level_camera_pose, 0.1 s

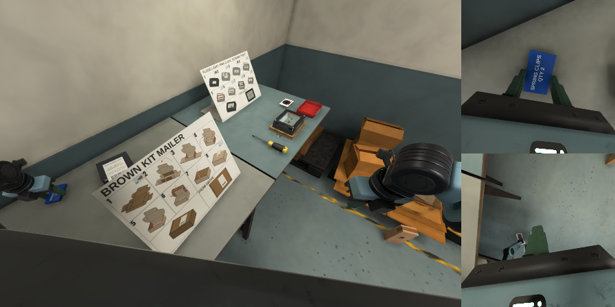R 342 445 226, 2 98 18, 99 0 -13, 0. L -698 602 344, -8 96 25, 96 1 28, 48. Base. Head 8 47. Camera 1418, 0 73 68, 100 0 0
R585611306502598518599500487000 L325651336492596525596501528048 B500500500 E500500

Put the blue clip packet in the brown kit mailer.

R586611306 L325650336492596525596501528038
